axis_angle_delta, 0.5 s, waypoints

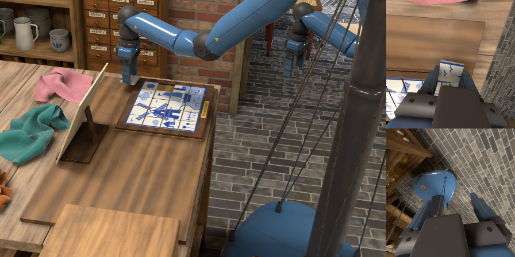R 220 -230 61, 0 0 -100, 0 -100 0, 94. L 647 223 68, 1 0 -100, 34 -94 0, 54. Base. Camera -466 1496 983, 45 -70 -56, -82 -57 5

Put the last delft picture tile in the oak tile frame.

right position: -0.1 0.0 0.0; rotation: 0.14 0.49 0.86 0.2
left position: -7.6 -4.3 -0.1; rotation: 0.00 0.01 -1.00 55.7; gripper: 4.4
base: 0.0 0.0 0.0
